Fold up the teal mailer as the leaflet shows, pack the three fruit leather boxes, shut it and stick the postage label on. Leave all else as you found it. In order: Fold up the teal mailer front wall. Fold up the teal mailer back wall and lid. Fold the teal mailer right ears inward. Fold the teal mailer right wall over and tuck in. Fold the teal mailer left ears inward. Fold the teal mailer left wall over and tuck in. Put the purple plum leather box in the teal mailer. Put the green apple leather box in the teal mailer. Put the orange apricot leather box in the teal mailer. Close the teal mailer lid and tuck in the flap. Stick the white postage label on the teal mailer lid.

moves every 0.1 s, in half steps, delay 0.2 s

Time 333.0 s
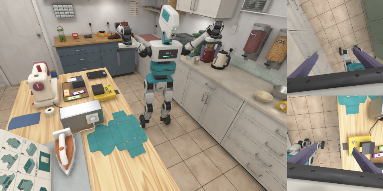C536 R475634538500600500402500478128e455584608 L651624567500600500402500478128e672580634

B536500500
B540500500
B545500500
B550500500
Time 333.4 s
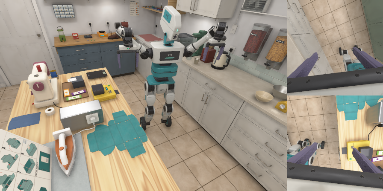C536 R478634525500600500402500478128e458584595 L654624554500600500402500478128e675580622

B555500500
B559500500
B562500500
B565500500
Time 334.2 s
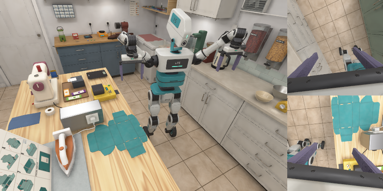C536 R489634476500600500402500478128e469584546 L665624505500600500402500478128e686580573

B573500500
B573500500
B572500500
B570500500
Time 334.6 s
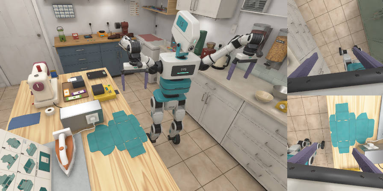C536 R496634445500600500402500478128e476584515 L672624474500600500402500478128e693580542

B569500500
B567500500
B565500500
B562500500
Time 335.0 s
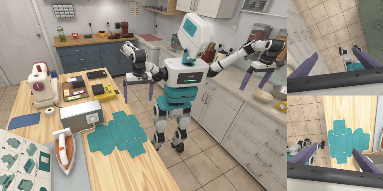C536 R503634414500600500402500478128e483584485 L679624443500600500402500478128e699580511

B558500500
B554500500
B550500500
B546500500
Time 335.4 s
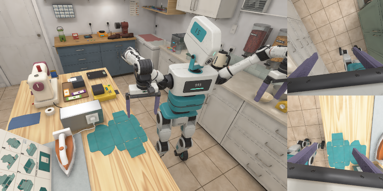C536 R509634387500600500402500478128e489584458 L685624416500600500402500478128e706580485

B541500500
B535500500
B529500500
B524500500
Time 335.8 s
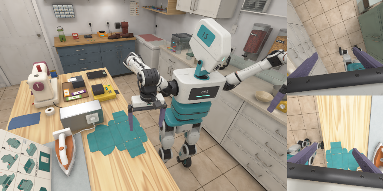C536 R514634367500600500402500478128e493584438 L689624396500600500402500478128e710580464

B518500500
B512500500
B506500500
B502500498
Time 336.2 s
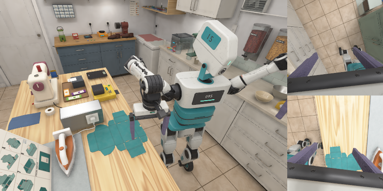C536 R516634357500600500402500478128e496584427 L692624385500600500402500478128e712580454

B500500493
R498500501 B500500485
B500500477
L499500498 B500500470
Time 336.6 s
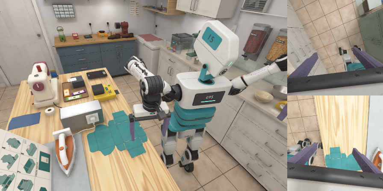C536 R515634356500600500402500479128e496584427 L691624383500600500402500479128e713580451

R498500501 B500500463
L497500499 B500500457
R498500501 B501500450
B501500444
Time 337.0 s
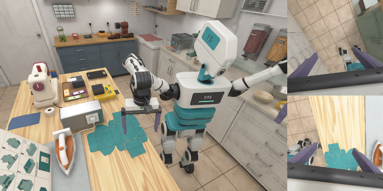C536 R505634365500600500401500488128e492584437 L683624376500600500401500487128e710580442

B500500439
B499500434
R499500503 B500500430
B500500426
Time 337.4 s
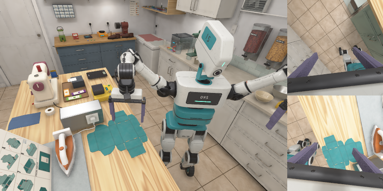C536 R489634382500600500400500504128e488584456 L666624364500600500400500504128e704580424

L499500498 B500500423
B500500421
B500500419
B500500417
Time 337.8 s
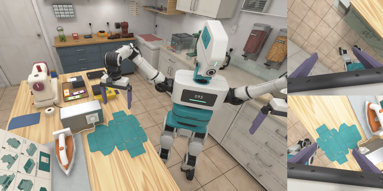C536 R472634411500600500404500527128e487584483 L640624353500600500404500526128e691580403

B500500417
B500500418
L500500500 B500500419
B500500420
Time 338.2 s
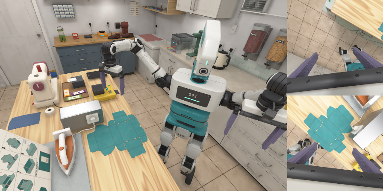C536 R461634446500600500413500550128e494584511 L609624347500600500413500550128e671580383

B500500423
B500500426
B500500429
B500500433
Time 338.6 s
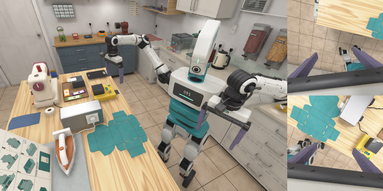C536 R459634481500600500428500569128e507584537 L579624350500600500428500569128e647580370

B500500439
B500500444
L502500499 B500500450
B500500456
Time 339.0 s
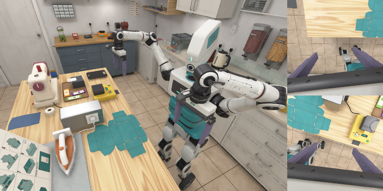C536 R464634511500600499444500583128e523584555 L555624357500600500444500583128e626580363

B500500463
R499500498 B500500469
L502500499 B500500477
B500500484
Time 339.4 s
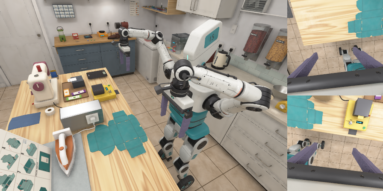C536 R471634529500600500456500590128e535584566 L540624365500600500456500590128e611580361

R501498497 B500500492
hold
R499500498
hold
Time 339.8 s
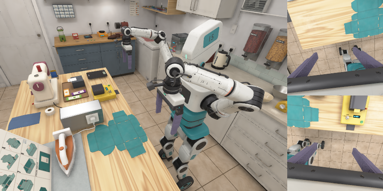C536 R474634536500600500461500592128e540584569 L534624369500600500461500592128e605580360

L500500500
hold
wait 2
L502498496500498500500
L509496487499494503500
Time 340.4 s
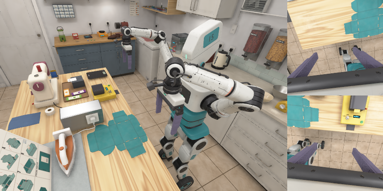C536 R474634536500600500461500592128e540584568 L534624368500600500460500592128e605580360

L515494479499492506500
L519492471500488507500
L525492465500484507500e538504492
L531492459500482507500e548504493
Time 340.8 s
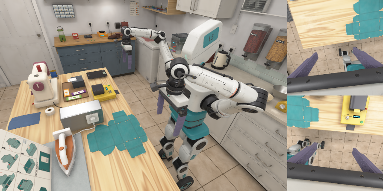C536 R474634536500600500461500592128e540584568 L537623365497600499456499590128e608580359

L536494453500480512500e556510488
L541496450501476513500e561518484
L546500449503476512500e563526483
L547506448506476513500e566532481
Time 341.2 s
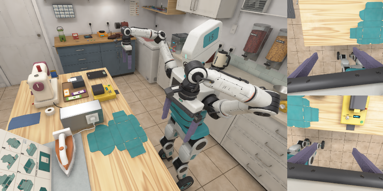C536 R474634536500600500461500592128e540584568 L544621356489599499443495582128e619582357

L547512451507474515500e568540480
L545520455510474515500e565548479
L542528461512476516500e562558479
L534534468514480515500e557566478
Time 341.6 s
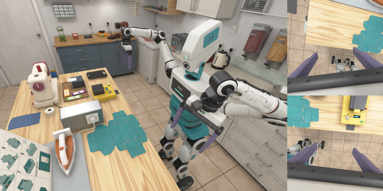C536 R474634536500600500461500592128e540584568 L554623345478598501430484569128e634590353

L525542477515482516500e547572477
L515550483516484514500e537578476
L503556493518488513500e523580476
L491558501518494510500e511580476
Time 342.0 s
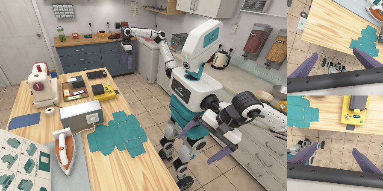C536 R474634536500600500461500592128e540584568 L561631338465593508423467555128e646605348

L479562509517498508500e497576476
L470564519516502506500e485574476
L460562530513506506500e475570476
L453560537511510502500e462564477
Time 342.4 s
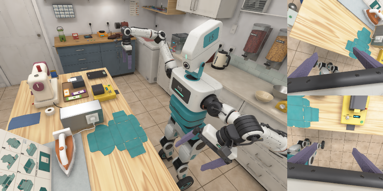C536 R474634536500600500461500592128e540584568 L558645339457588519425454547128e649623342

L448554548507514500500e452558476
Re499498503 L444550557504516500500e442548480
L441540564500518500500e438534481
L442530568497520502500e434524486
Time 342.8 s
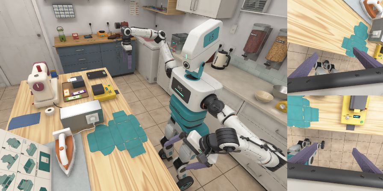C536 R474634536500600500461500592128e540583569 L547657349458586529430449549128e641637337

L446524571494522502500e433512488
L451520572493522500500e431504492
L456516569488522500500e430496495
L461514565486522500500e438486497
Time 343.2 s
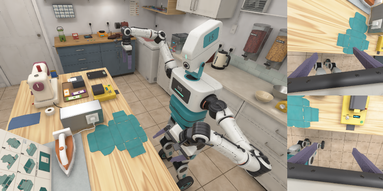C536 R474634536500600500461500592128e540584569 L535664364463587532438451561128e626643334

L468510561486520500500e442482499
L474508555484518501500e444480502
Re500500500 L478508547484516501500e453478504
L483506540485514503500e461474506
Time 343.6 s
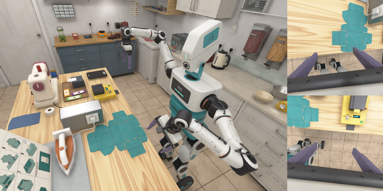C536 R474634536500600500461500592128e540584569 L527667378468591528449459575128e611641333

L486506533487512501500e468476506
L490506528487510501500e471476507
L492504522488508500500e474480507
L494502516491508501500e480484506
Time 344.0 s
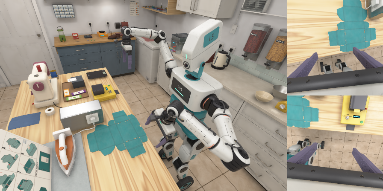C536 R474634536500600500461500592128e540583569 L523668386470593520457468585128e602635334

L498502511493506500500e488490503
L499502506e495488503
Le498496501
L498498501
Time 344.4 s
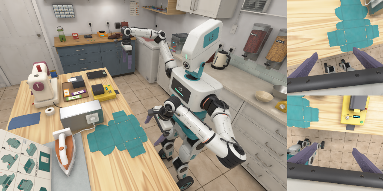C536 R474634536500600500461500592128e540584569 L522669389471595515462474589128e597632336

hold
hold
hold
hold
R500502504498502501500
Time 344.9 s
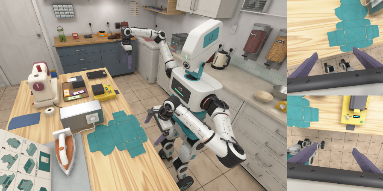C536 R474634536500600500461500592128e540584569 L522669390471595515462474589128e597631336

R500504514497504502500
R501508523497508502500
R502512529494510502500
R501518535492510503500
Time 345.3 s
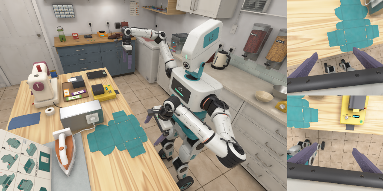C536 R474635538499600498463501593128e540585570 L522669389471594515462474589128e597631336

R500526538491512504500
R502534537488514503500
R500540533485514503500
R499548524485512503500e510566546
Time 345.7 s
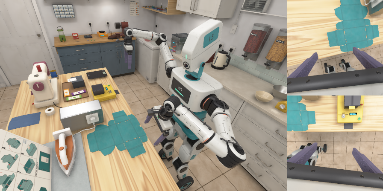C536 R475640546496600492471507595128e544591578 L522669389471594515462474589128e597631336

R495554515485512503500e505576544
R494560502482510502500e499580539 L500500500
R492562484481506500500e492582531
R490564466483504499500e481584522
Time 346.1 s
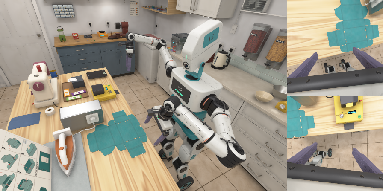C536 R474651550493598480480518596128e546605588 L522669389471594516462474589128e597631336

R491562446483504496500e473586513
R495558429482504495500e463580502
R498550416486504493500e458570494
R502542404487500491500e451564484
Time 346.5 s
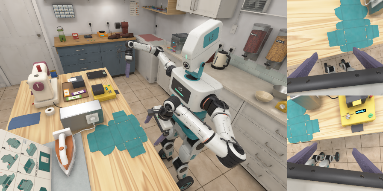C536 R472664541493594466484532593128e542624593 L522669389471594515462474589128e597631336

R506532394488496493500e446556475 Le501500502
R508522390492494495500e442546468 Le501500502
R512510385494492499500e437532462
R517502387497490499500e441520460
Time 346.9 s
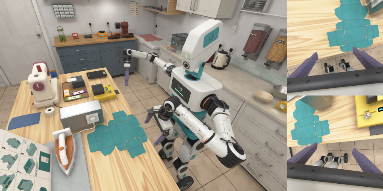C536 R473673519499591458485541590128e532638590 L522669390471594515462474589128e597631336

R521496392499490503500e443508456
R523492399502490506500e446496454
R527490409504488507500e448488453
R526488419505490508500e453482452
